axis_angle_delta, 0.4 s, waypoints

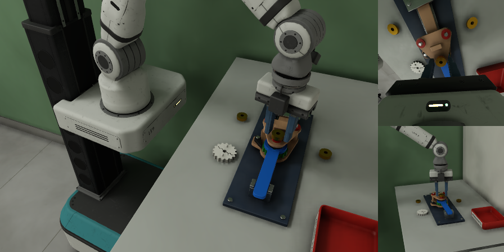R 536 -70 84, 0 0 -100, 99 -15 0, 34. Base. Camera 629 -633 562, -37 66 -65, 88 48 -1

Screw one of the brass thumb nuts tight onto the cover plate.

position: 0.0 0.0 0.0; rotation: 0.00 0.00 1.00 11.5; gripper: 0.0
base: 0.0 0.0 0.0
